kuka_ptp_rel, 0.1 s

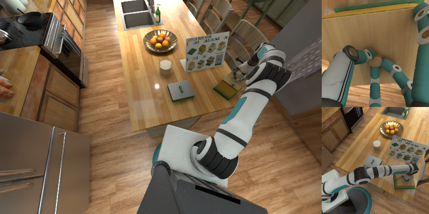R joints 19 62 50 0 67 75, 745 -232 163, 0 0 -100, -6 -100 0, 17, tips 0 -15 146, 89 -29 145, 10 14 146, -11 14 146, -89 -29 145. Torso joints 856. Base. Camera 2 202 860, 40 12 -91, 29 -96 0

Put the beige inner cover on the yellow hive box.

PTP_REL {A1 -0.03, A2 0.05, A3 0.13, A4 0.00, A5 -0.19, A6 0.03}
GRIP(2.5)
